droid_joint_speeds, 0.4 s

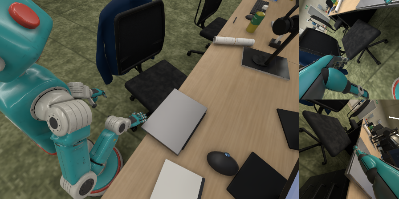R joints -32 17 9 141 4 -65 19, 227 -211 760, 6 -5 -100, 98 -17 6, 20, tips 37 69 49, 18 96 63, 2 101 67, -11 96 64, -26 82 55. L joints 12 6 -62 133 -24 -113 50, 216 -17 801, -6 0 -100, -100 0 6, 63, tips 10 8 81, 14 -69 82, 3 -70 83, -8 -70 80, -19 -69 68. Torso joints 299. Camera 0 -406 1414, 49 27 -83, 55 -83 6

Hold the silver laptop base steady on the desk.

[0.43, -0.43, -0.51, -0.42, -1.19, -0.01, 0.61, 0.69, 0.000, 0.000, 0.000, 0.000, 0.000, 0.000, 0.000, 0.000, 0.000, 0.000, 0.000, 0.000, 0.000, 0.000, 0.000, -0.05, 0.39, 0.42, 0.18, 0.38, 0.21, -0.10, 0.00, 0.000, 0.000, 0.000, 0.000, 0.000, 0.000, 0.000, 0.000, 0.000, 0.000, 0.000, 0.000, 0.000, 0.000, 0.000, -0.001]
